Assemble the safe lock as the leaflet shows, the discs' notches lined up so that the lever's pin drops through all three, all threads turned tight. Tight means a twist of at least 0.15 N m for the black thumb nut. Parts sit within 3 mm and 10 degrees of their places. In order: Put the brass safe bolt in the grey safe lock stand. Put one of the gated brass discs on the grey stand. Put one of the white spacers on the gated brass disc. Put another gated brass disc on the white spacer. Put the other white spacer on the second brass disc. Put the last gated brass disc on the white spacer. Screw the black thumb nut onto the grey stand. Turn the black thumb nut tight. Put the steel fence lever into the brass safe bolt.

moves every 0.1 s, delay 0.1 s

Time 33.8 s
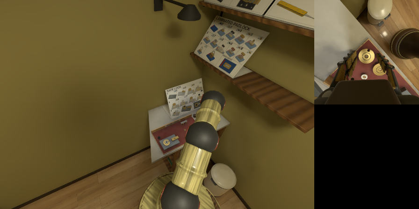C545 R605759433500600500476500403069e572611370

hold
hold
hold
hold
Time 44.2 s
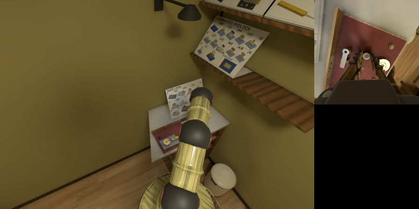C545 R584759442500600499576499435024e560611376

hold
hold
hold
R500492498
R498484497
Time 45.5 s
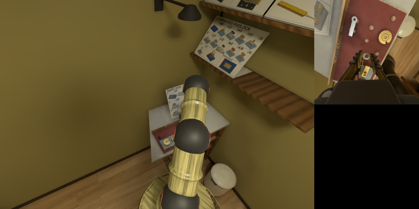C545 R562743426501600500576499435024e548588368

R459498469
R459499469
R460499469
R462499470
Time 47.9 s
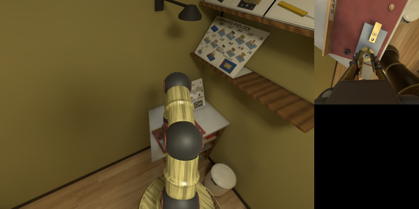C545 R529748402500600500576500435024e528582363

hold
hold
R500498499
hold
hold
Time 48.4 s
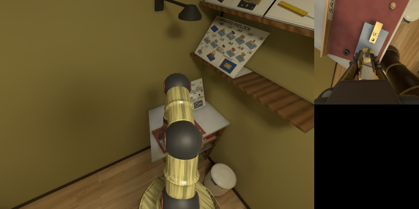C545 R529751402500600500576500435024e528584364

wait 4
R500499499500500500513
hold
R500498499
hold
hold
hold
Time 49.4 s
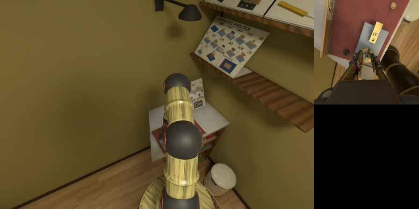C545 R529751402500600500576500435028e528584364

hold
hold
R500495499
R500487499
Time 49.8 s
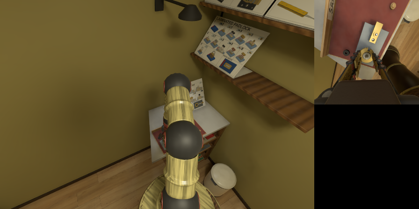C545 R529751402500600500576500435037e528584364

R504483500500500500532
R511484502
R524488508
R538492514
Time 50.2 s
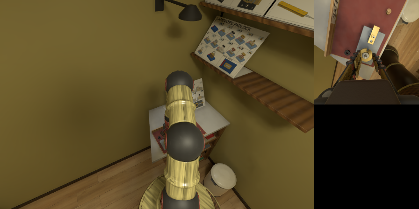C545 R532745404500600500576500435037e530579362

R547496518500499500500
R551497519
R551498518
R550497518
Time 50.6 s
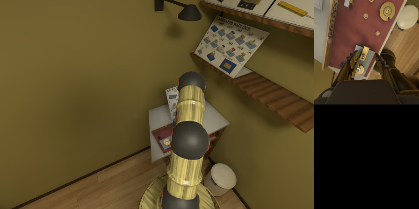C545 R550744410499600499577500436055e541581363

R550499518501499499500
R551502519
R549506518
R546510517
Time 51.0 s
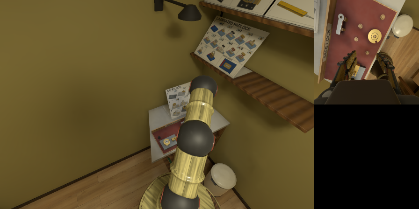C545 R575745420499600500577500436069e554587365

R536514513500499499500
R522516508
R510514503
R503508500
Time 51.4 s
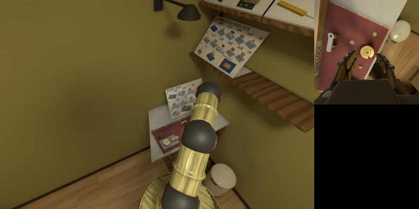C545 R587752425499600499578500437069e563597367

R500503499
R500501498
hold
R500499499
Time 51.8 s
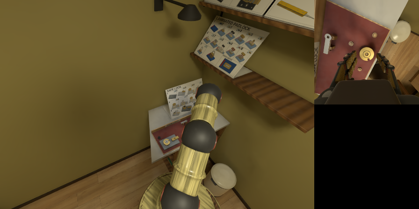C545 R588754425500600499578500437069e564599369

hold
hold
hold
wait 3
R500504498
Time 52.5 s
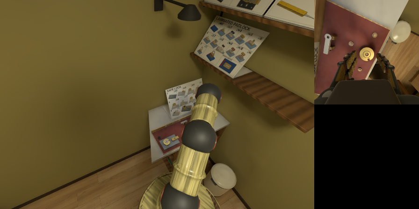C545 R588754425500600500578500437069e564599369

R501509498
R501510498
R501508499
R500504498
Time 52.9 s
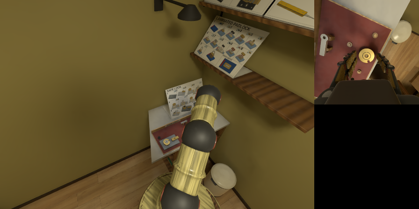C545 R588758425500600499578500437069e564602369

hold
hold
R500498498500500500475
hold
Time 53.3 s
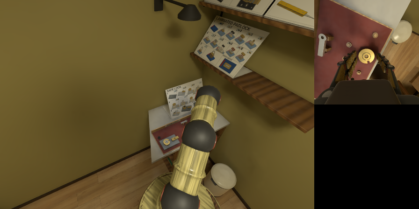C545 R588759425500600500578500437069e564603370

hold
hold
hold
hold
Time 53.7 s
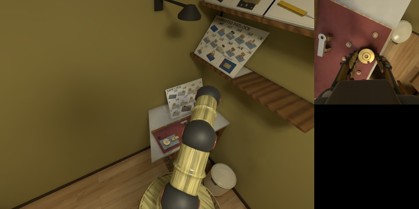C545 R588759425500600499578500437056e564603370

hold
hold
hold
hold
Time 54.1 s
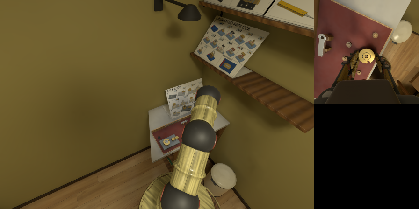C545 R588759425500600499578500437054e564603370

R500492499501499500500
R499485498501495500500
R494477496500484500500
R487473493499473500500
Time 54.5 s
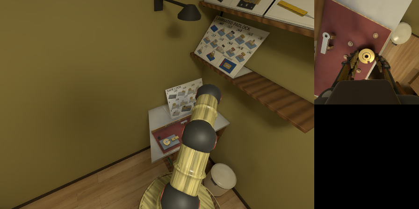C545 R588755424500600500582500442054e564601368

R479474491500467500500
R472480489500465500500
R469486487499464500500
R468489487499464500500
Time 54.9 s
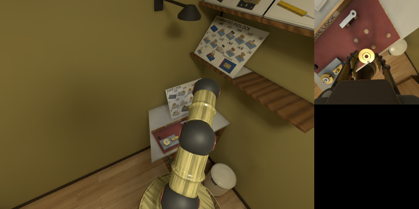C545 R578746421500600500599500489054e558590366

R468493486500464501500
R468494486500464501500
R467496485500464500500
R467497486500464500500
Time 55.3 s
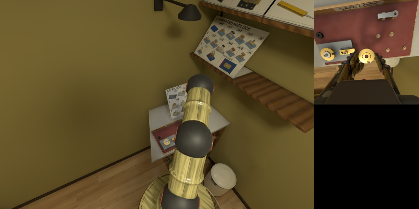C545 R564744416500600500590500543054e550585364

R466498486500464500500
R466498486499464501500
R467498486499464501500
R468498486500464501500
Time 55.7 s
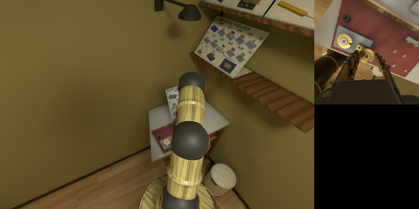C545 R549743410500600500554500584054e542581363

R467499485500464500500
R468499486500465500500
R472499488500470501500
R478499490500476501500
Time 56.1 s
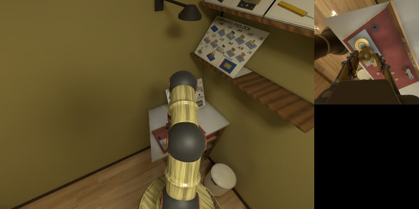C545 R537744405501600500509500600054e532579362

R485499492500483501500
R490499495500490501500
R495500497
R498501498
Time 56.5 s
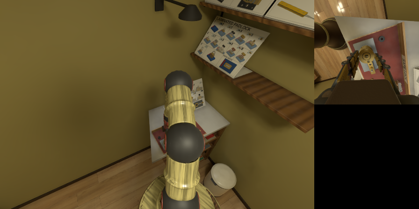C545 R529744402500600500481500598054e528579361

hold
R500499499
hold
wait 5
R501500498
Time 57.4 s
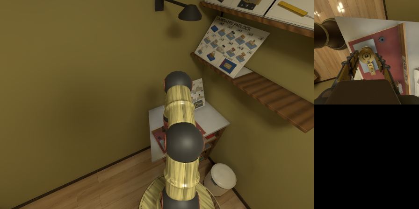C545 R529745402500600500481500598054e528579361

R501503498500499500500
R500506498
R500508499
R500508499
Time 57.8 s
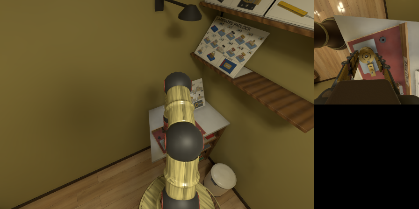C545 R529747402500600499480501598054e528581362

R500506498
R500502499501500500500
hold
hold
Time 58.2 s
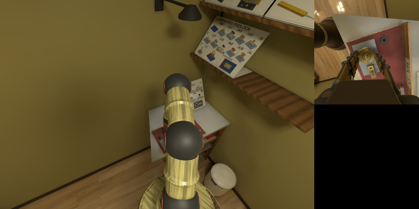C545 R529750402500600500480500598054e528583364

R500500499500500500512
hold
hold
hold
hold
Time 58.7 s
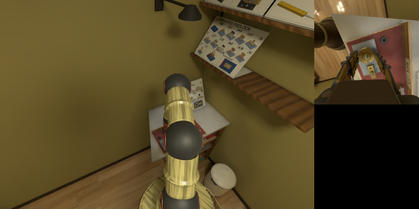C545 R529751403500600500480500598060e528584364

hold
R500494498
R500487498
R499482500500499500470
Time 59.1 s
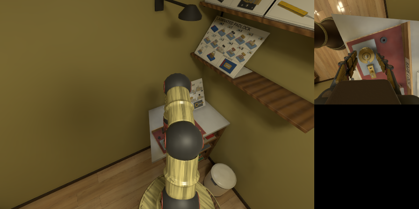C545 R529749402500600500480500598066e528583363

R496480503500497500500
R488482510500494500500
R478488520500490500500
R473495524500489500500
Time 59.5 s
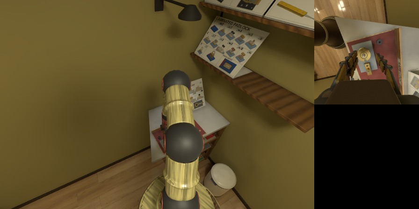C545 R525742406500600500473500596059e526578361

R473501523500489500500
R479509518500489500500
R487519511500490501500
R493522505501492501500
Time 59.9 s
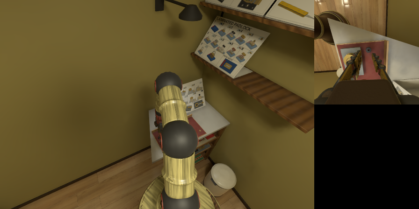C545 R516744415501600499459501591036e520582364

R498518501501494500500
R500511499
R500506498501499501500
R500502499
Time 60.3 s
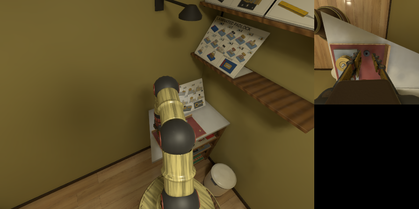C545 R514753416500600499451501587036e518590368

R501500499500500500500
hold
R500499499
hold
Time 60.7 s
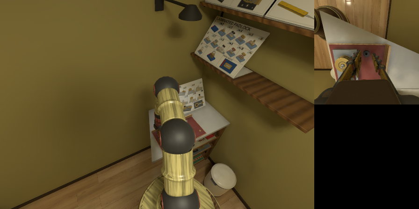C545 R514754417500600499451500587036e518591369

hold
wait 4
R500501498
R500504498
R500508498
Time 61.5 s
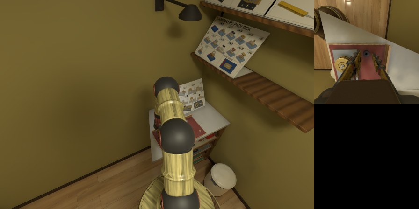C545 R514754417500600500451500587036e518591369

R500510499
R500509498
R500506498
hold
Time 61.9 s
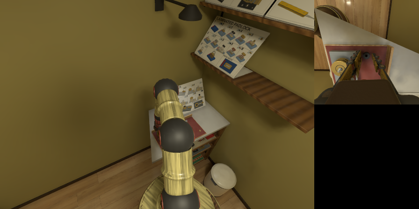C545 R514759416500600499451501587036e518595371

hold
R501498499501500500479
hold
hold
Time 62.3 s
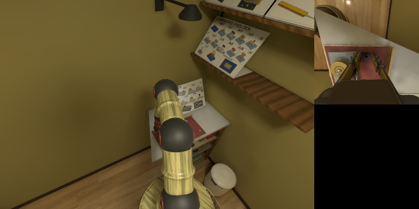C545 R514760416500600500451500587036e518596371

hold
hold
R500498498
hold
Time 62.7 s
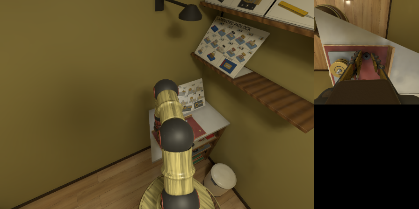C545 R514760416500600500451500587033e518596371

hold
hold
hold
hold
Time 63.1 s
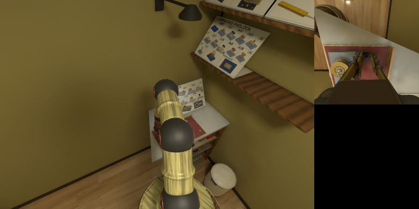C545 R514760416500600500451500587024e518595371

hold
R500491499500497500500
R501481498500492500500
R504469495500481500500
R509462490500470500500
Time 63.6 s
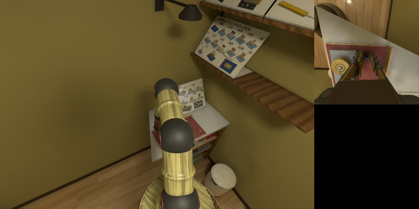C545 R514757416500600500448500585024e518592369

R517466483499466500500
R524477476499466500500
R526489475499469500500
R523496478500474499500
